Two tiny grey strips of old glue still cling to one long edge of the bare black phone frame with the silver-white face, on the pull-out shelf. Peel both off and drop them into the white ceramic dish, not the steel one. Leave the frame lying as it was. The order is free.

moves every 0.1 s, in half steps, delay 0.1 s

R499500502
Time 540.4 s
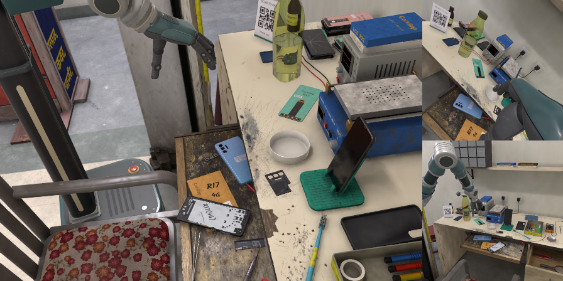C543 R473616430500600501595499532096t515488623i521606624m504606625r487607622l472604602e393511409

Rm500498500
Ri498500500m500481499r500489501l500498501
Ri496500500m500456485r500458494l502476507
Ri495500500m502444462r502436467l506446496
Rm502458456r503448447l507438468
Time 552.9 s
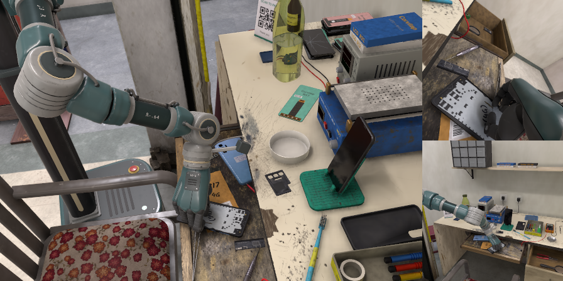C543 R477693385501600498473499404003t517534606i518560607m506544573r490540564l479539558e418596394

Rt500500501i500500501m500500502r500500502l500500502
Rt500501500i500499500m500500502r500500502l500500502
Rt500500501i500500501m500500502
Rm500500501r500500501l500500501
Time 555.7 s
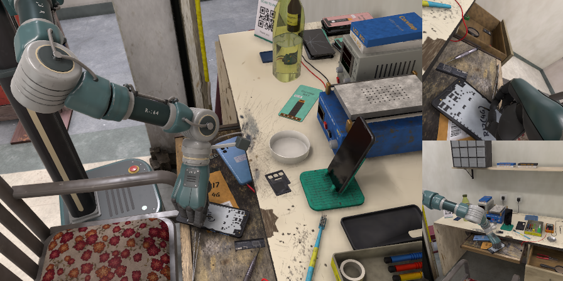C543 R477689385501600498473499404000t518538606i519552608m507543568r490540561l479539556e419593393

R497490501
hold
hold
R505482504
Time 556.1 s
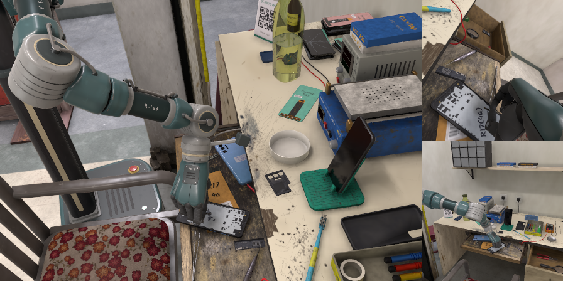C543 R477687385501600498474499404000t518538606i519552608m507543568r490540561l479539556e419589392

R509464508
R519442517500496500500
R531430524500490500500
R548428535500484500500
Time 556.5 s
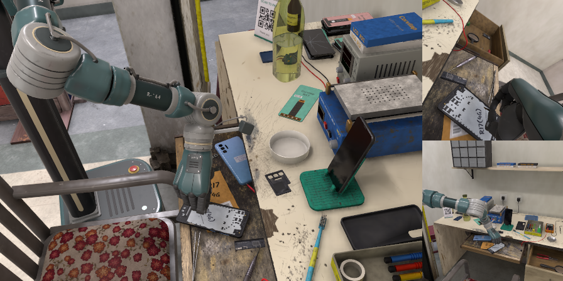C543 R480679387501600498476499403000t518538606i519552608m507543568r490540561l479539556e421584391

R560440547500478500500
R572460556500476500500
R580478562500476500500
R583492565500476500500
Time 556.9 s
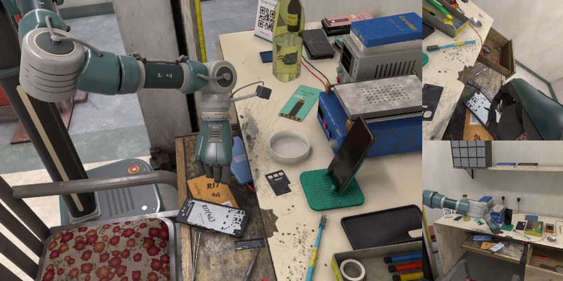C543 R494667397501600499491499400000t518538606i519552608m507543568r490540561l479539556e423587393

R585496566498476499500
R584494564498476499500
R584494564498476499500
R582498563499476497500e555532556
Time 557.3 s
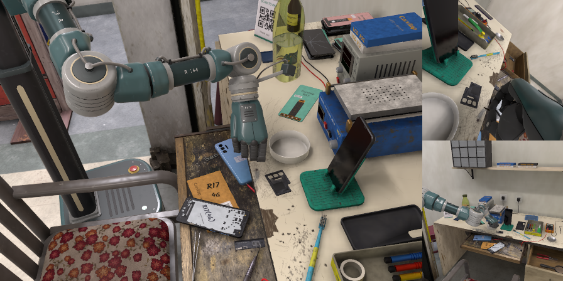C543 R512667409501600499508499400000t518538606i519552608m507543568r490540561l479539556e432605403

R580504562501476498500
R569520553501480498500
R554536542499486497500
R528542525499492497500
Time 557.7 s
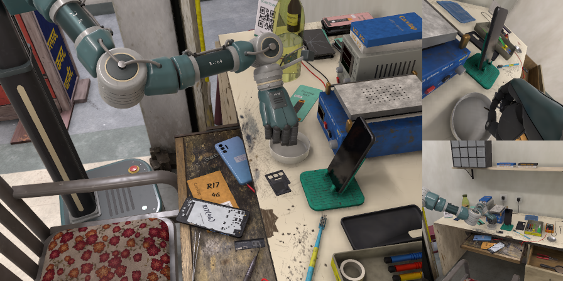C543 R528670421501600499523499403000t518538606i519552608m507543568r490540561l479539556e443612416

R509536510
R497520501
hold
hold
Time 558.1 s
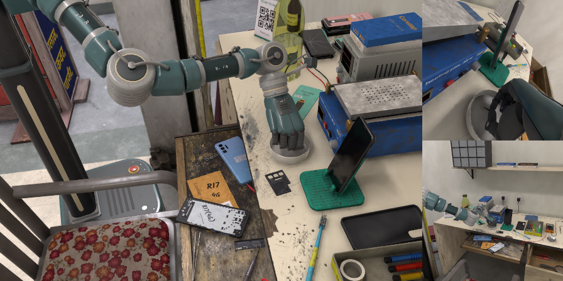C543 R531676423501600499525499403000t518538606i519552608m507543568r490540561l479539556e446615421

hold
Rt500501499i500499499
Rt499500500i500499500
Rt500499500i500501500
R497498501t500498500i500502500
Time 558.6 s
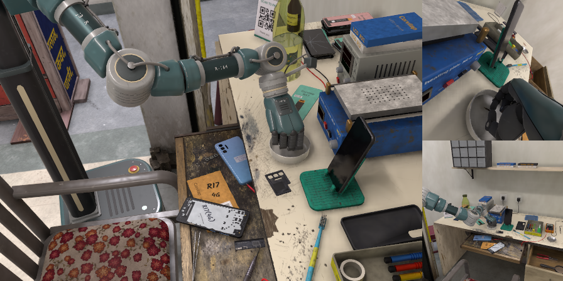C543 R531676423502600499525499403000t517538606i519552608m507543568r490540561l479539556e446615421

Rt500495500i499508500m500500502r500500501l500500501
Rt500490501i498512500m500500504r500500502l500500502
Rt499486501i498516500m500500504l500499502
Rt499490501r500500502l500500502
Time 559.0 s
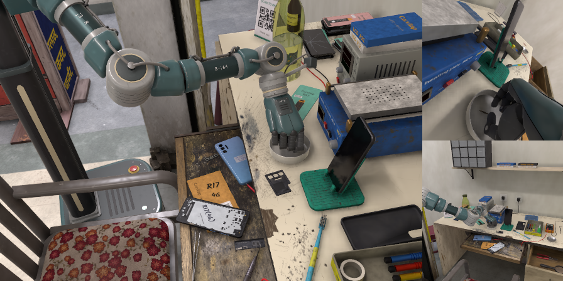C543 R531676423502600499525499403003t517533606i519559608m507543570r490540562l478539556e446615421

Rt500495500m500500502r500500502l500500502
Rt500500499r500500502
R497490501500502500500t500500499r500500502
R496476498500506500500
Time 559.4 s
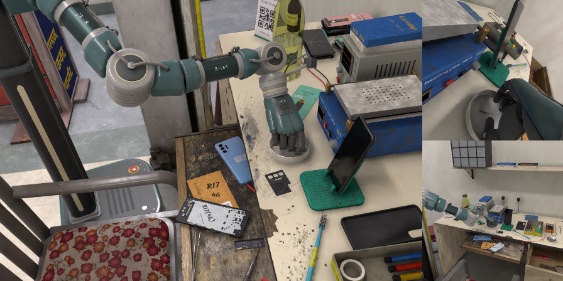C543 R531676423502600499525499403018t517524607i517570608m507543574r490540565l478539559e446615421

R484462491500510500500
R462454477500516500500
R438464463500520500500
R420482453503522499500
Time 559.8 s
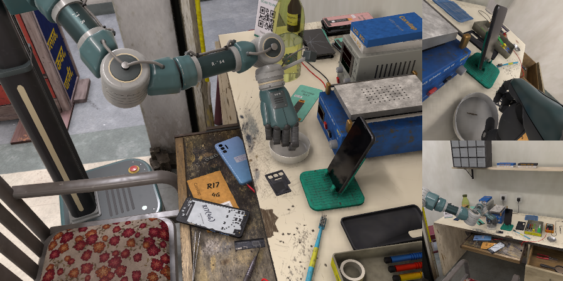C543 R526668420502600499516498401018t517524606i517570608m507543574r490540566l478539559e444613418

R410498447502522501500e444468437
R409506444502520501500e444460437
R410512445502520501500e445458444
R411522447502522501500e450456453
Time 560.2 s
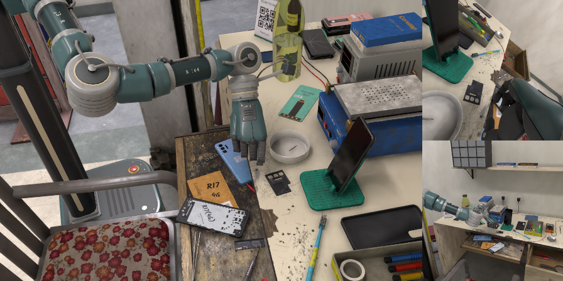C543 R508668409502600499501499400018t517524606i517570608m507543574r490540566l478539559e432607405

R415532449502522501500
R418546452502522501500
R427554456499520502500
R438556463499520502500
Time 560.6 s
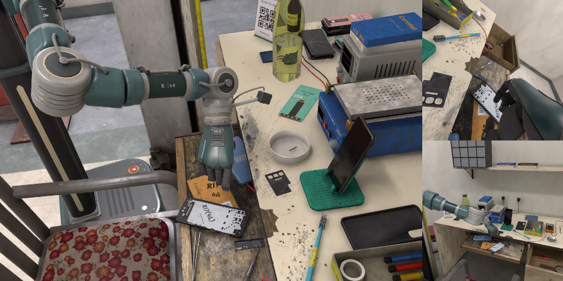C543 R490676399502600500486500401018t517524606i517570608m507543574r490540566l478539559e422598396

R451550473500518500500
R466536483500514500500
R480520491500508500500
R491508496
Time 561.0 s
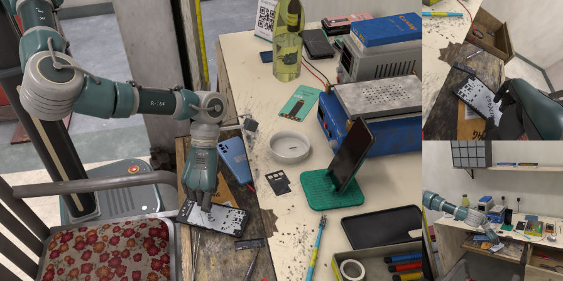C543 R482686393502600500474500403018t517524606i517570608m507543574r490540566l478539559e418599395

hold
hold
hold
hold
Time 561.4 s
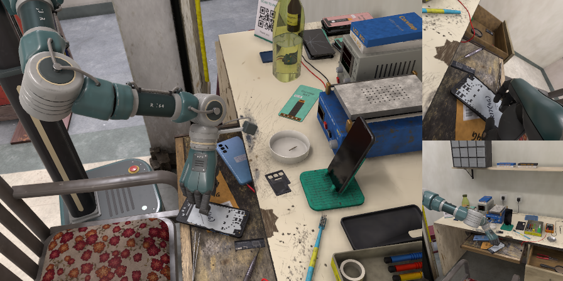C543 R481686393502600500474500404018t517524606i517570608m507543574r490540566l478539559e418599395

hold
hold
hold
hold
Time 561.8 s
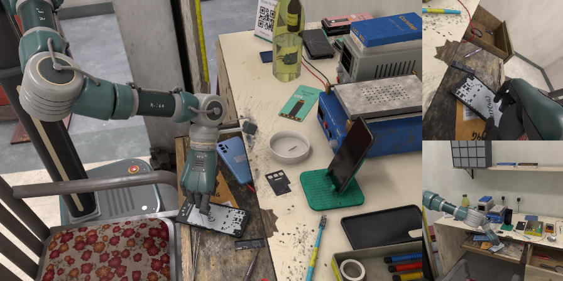C543 R481686393501600500474500404018t517524606i517570608m507543574r490540566l478539559e418599395

hold
hold
hold
hold
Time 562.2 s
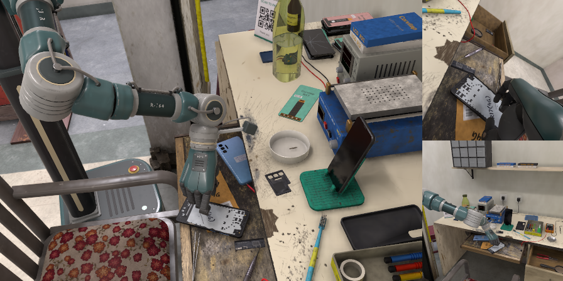C543 R481686393501600500474500404018t517524606i517570608m507543574r490540566l478539559e418599395

R496498500
R483500493
R469504485
R457510478
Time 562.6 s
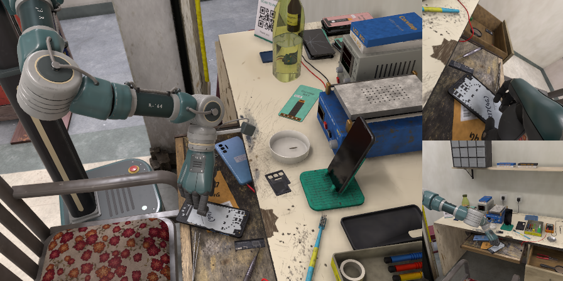C543 R479687392501600500474500403018t517524606i517570608m507543574r490540566l478539559e417598394

R451514477
R457514479
R468512484
R482506492
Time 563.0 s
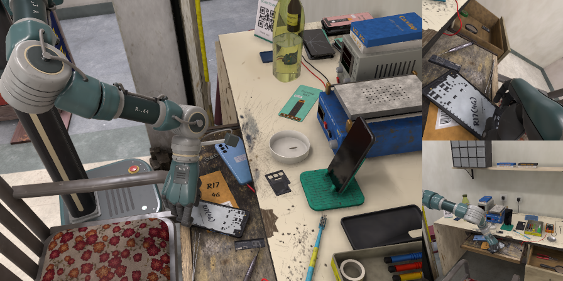C543 R471690388502600500474500403018t517524606i517570608m507543574r490540566l478539559e415592391

R492502499
hold
hold
R503504503
R507510505
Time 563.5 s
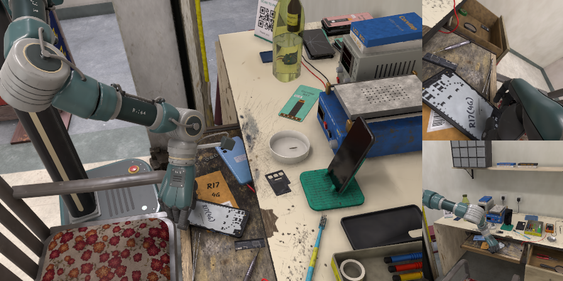C543 R469691387502600500474500403018t517524606i517570608m507543574r490540566l478539559e414590391

R505510504
R499506502
R497504501
hold
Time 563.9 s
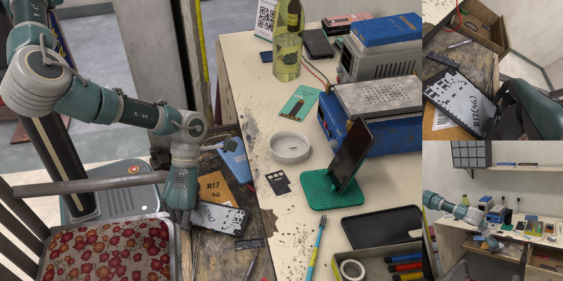C543 R470693387502600500474500403018t517524606i517570608m507543574r490540566l478539559e414594392

Ri499500500
hold
hold
R497494501
R497490501
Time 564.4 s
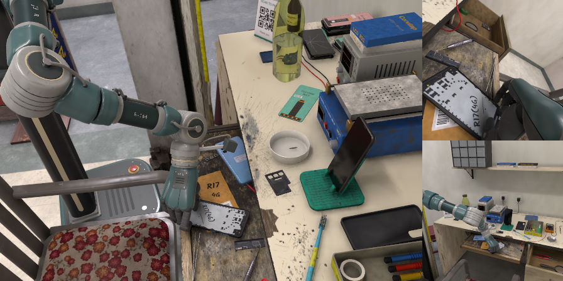C543 R470693387502600500474500403018t517524606i517570607m507543574r490540566l478539559e414594392

hold
hold
R498500499
R498502499
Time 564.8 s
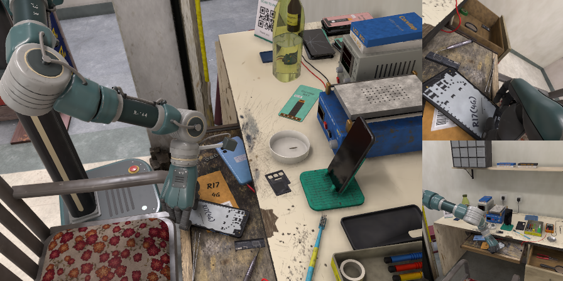C543 R470692387502600500474500403018t517524606i517570608m507543574r490540566l478539559e414593392

R499504502
R499504502
hold
R497500501
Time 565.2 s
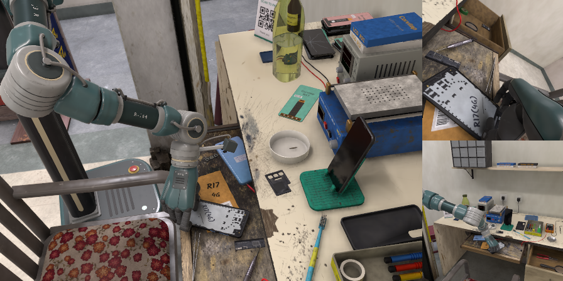C543 R470693387502600500474500403018t517524606i517570607m507543574r490540566l478539559e414594392

hold
hold
Rt501505500i501495500
Rt501511500i501489500
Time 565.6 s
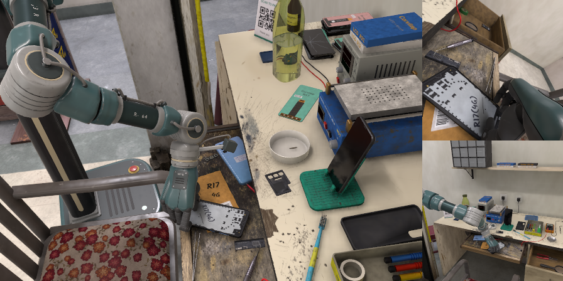C543 R470693387502600500474500403018t517524606i517570607m507543574r490540566l478539559e414594392

Rt500502500i500498500r500500499
Rt500501499i500500499m500500498r500500497l501500498
Rt500500499i500501499m500500497
Rm500500497r500500497l501500497
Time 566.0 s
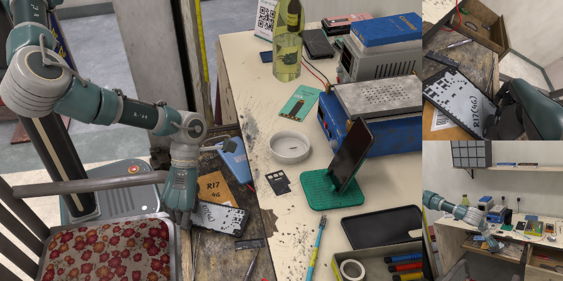C543 R470693387502600500474500403011t517529606i518565607m507543573r490540564l479539558e414594392

Rm500500497r500501498
Ri500499500r500501498l500501498
Rt500503501i500497501m500500504r500500504l500500503
Rt500504501i500496501
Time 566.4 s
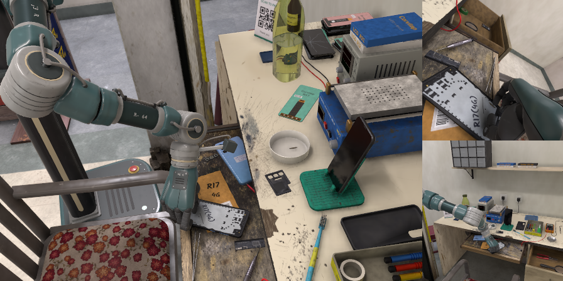C543 R470693387502600500474500403008t517531605i518564607m507543569r490541562l479540556e414594392

Ri500496501
Rt500501499i500499499m500500501r499500500
Rt500501499i500499499m500500497r500500497l500500498
Ri500499499r500500497
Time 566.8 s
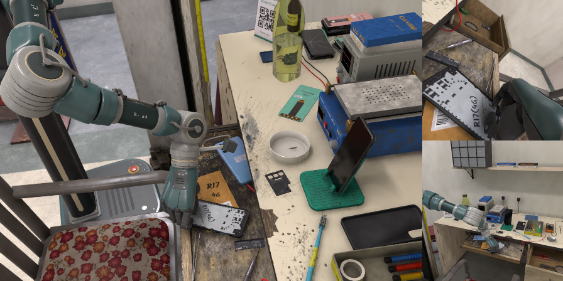C543 R470693387502600500474500403003t517534606i518560607m507543574r490540566l479539559e414594392

Rm500500497r500500497l500500497
Rt500499501i500500501m499500503r500500502l500500502
Rt500500501m499500503
Rt500499501
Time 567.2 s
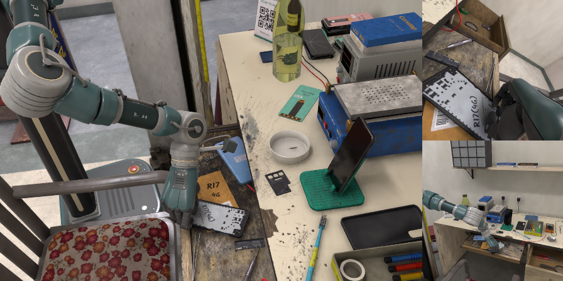C543 R470693387502600500474500403002t517534606i518560607m506543573r490540564l479539558e414594392

hold
Rt500501500i500499500
Rt500501500
hold
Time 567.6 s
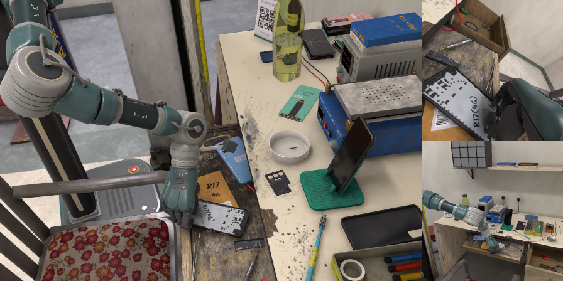C543 R470693387502600500474500403002t517535606i518560608m506543574r490540566l478539559e414594392

hold
hold
hold
hold
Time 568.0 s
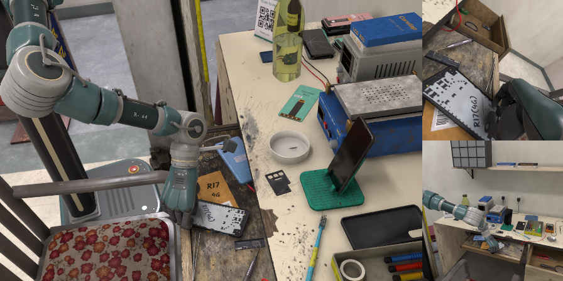C543 R470693387502600500474500403001t517535606i518560608m506543574r490540566l478539559e414594392

hold
R497498501499500497500
R497498501497500497500
hold
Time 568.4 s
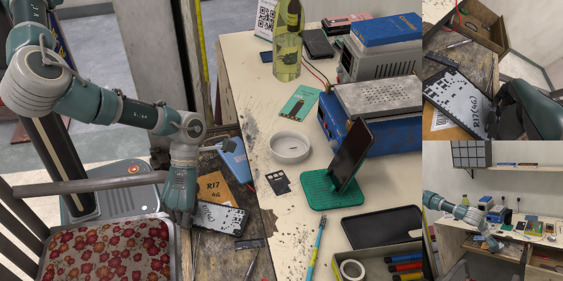C543 R470693387502600499474500403001t517535606i518559608m506543574r490540566l478539559e414594392

hold
R499500502t500499500
hold
hold
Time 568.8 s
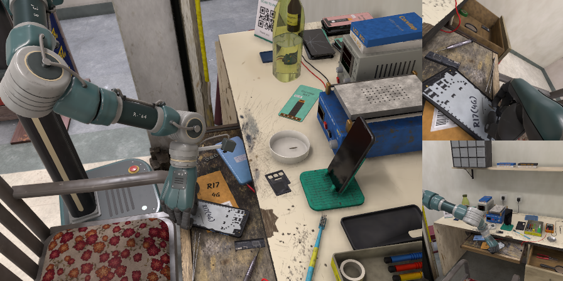C543 R470693387503600498474499403001t517535606i518559608m506543574r490540566l478539559e413594392

hold
R499498502498500499500
R498498504496500498500
hold
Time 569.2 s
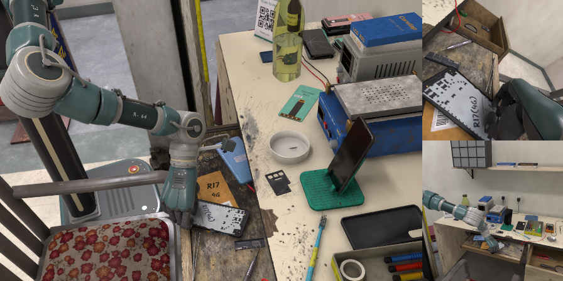C543 R470693387503600498474499403002t517534606i518559608m506543574r490540566l478539559e413595392

hold
hold
hold
hold
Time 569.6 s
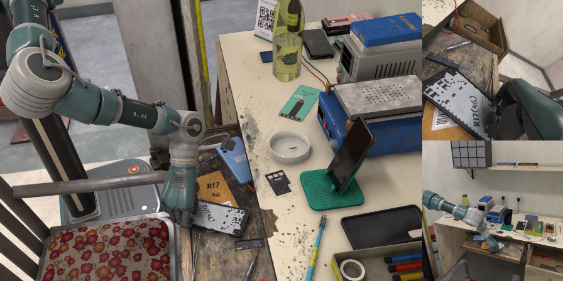C543 R470693387504600497474498403002t517534606i518559608m506543574r490540566l478539559e413595392

hold
hold
hold
Rt500504500i500495500
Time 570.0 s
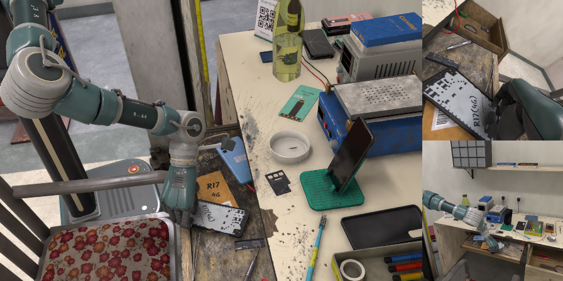C543 R470693387504600497474498403002t517534606i518559608m506543574r490540566l478539559e413595392

R498500499
Rt500504500i500495500
Ri501495499
hold
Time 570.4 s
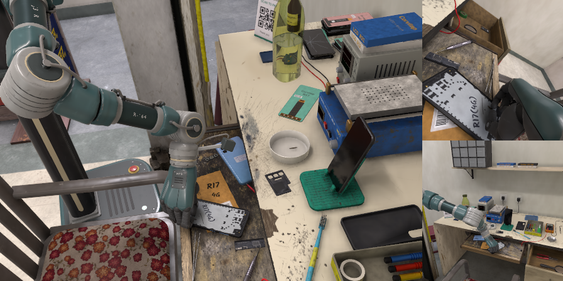C543 R470693387504600497474498404000t517538606i519555608m506543574r490540566l478539559e413595392

Rt500502500
Rt500499500i500499500
Rt500501499i500498499m500500499r500500499l501500499
Rm500500497r500500497l501500497
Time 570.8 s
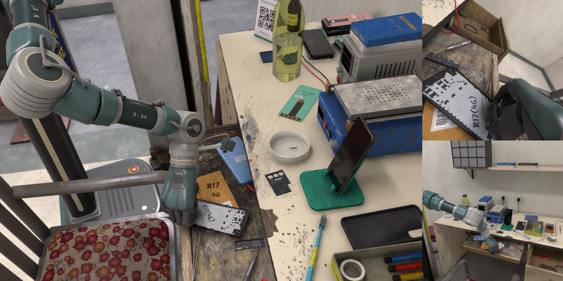C543 R470693387504600497474498403000t517539606i519553608m506543574r490540566l478539559e413595392

hold
Rm500500497r500500497
Rt501502499r500501498l500501498
Rm500501498
Rr500501498
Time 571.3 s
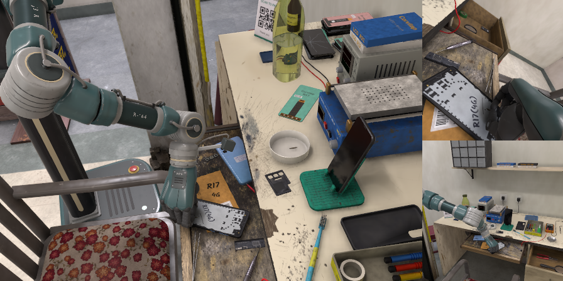C543 R470693387504600497474498403000t517538606i519553608m506543570r490540562l479540556e413595392

hold
R499496502
R499488502
R497478501
R498468499
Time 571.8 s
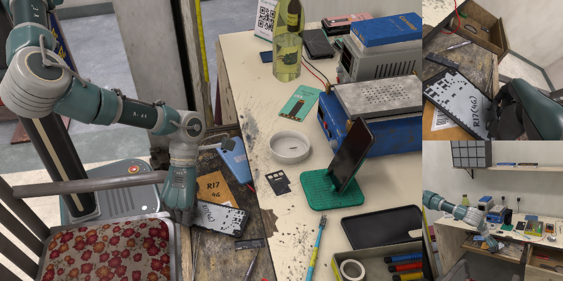C543 R470692387504600497474498403000t517538606i519553608m506544569r490541560l479540555e414594392

R498472499
hold
hold
hold
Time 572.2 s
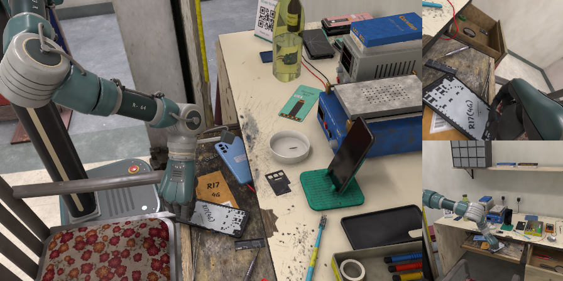C543 R470688387504600497474498403000t517538606i519553608m506544569r490541560l479540555e415588391

R504482506
R511462509
R523440512498496499500e525448498
R531430520500492500500e506468496
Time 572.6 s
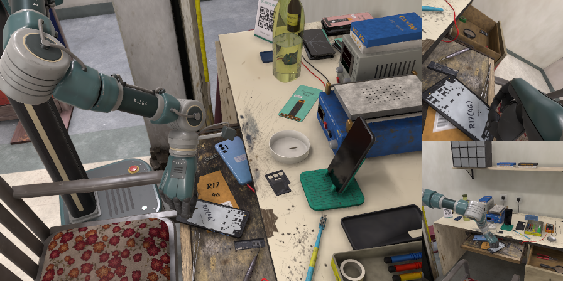C543 R472684388504600497474498403000t517538606i519553608m506544569r490541560l479540555e417584390

R548430531500486500500e494504500
R561438541500482500500e507516505
R565456542500480500500e519524510
R554478536500484500500e512550514
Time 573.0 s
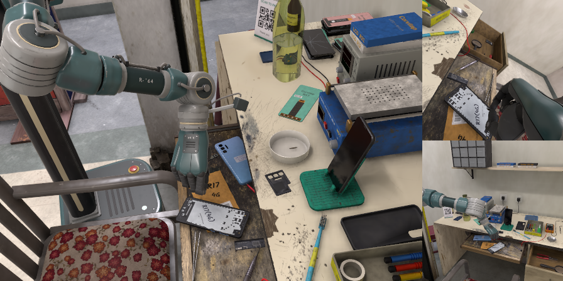C543 R481670394504600497483498401000t517538606i519553608m506544569r490541560l479540555e419582390

R545494532500488500500e502570516
R543498531500488500500e507568520
R557496539500484500500
R578494552498478499500
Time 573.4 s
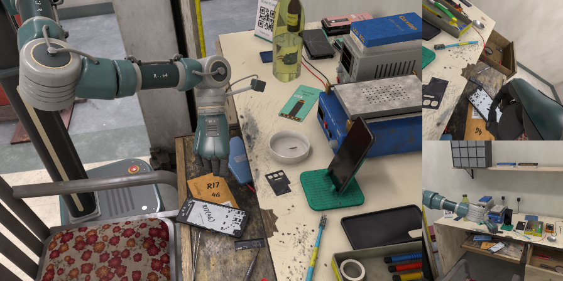C543 R492667400504600498493498400000t517538606i519553608m506544569r490541560l479540555e421593394

R590496560499476497500
R594494561499476497500
R592496560499476497500
R591498558499476497500
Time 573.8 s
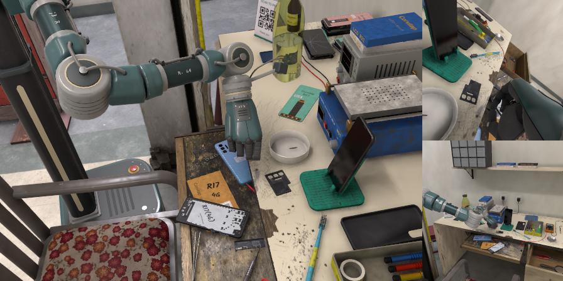C543 R510667411504600498509498400000t517538606i519553608m506544569r490541560l479540555e430608404

R582512552501480498500
R570530545501484498500
R543540531499490497500
R518540514499496497500
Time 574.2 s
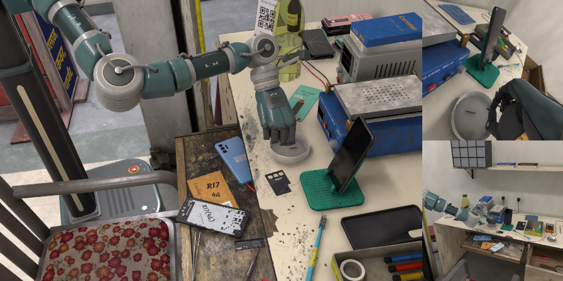C543 R528670422504600499524498403000t517538606i519553608m506544569r490541560l479540555e442615418

R500528500
R496512498
hold
hold
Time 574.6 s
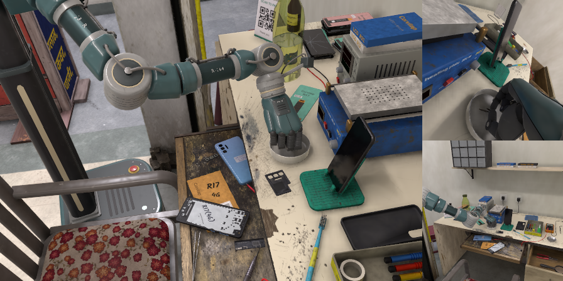C543 R530677423504600499526497403000t517538606i519553608m506544569r490541560l479540555e444618421

Rt500501499
Rt500501500i500499500
Rt500499500i500501500
Rt500498500i500502500
